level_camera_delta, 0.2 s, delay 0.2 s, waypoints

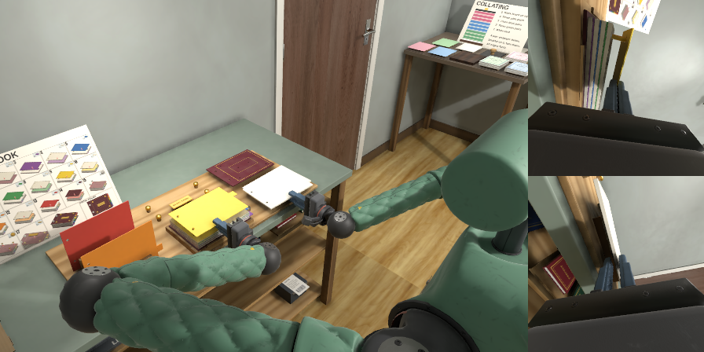R 95 896 1190, -70 -1 71, 1 -100 -1, 13. L -146 851 998, -70 0 72, 0 -100 0, 1. Base. Camera 1733, 0 56 83, 100 1 0

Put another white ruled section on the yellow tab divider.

R500498500499501499487 L500500500500500500499 B500500499
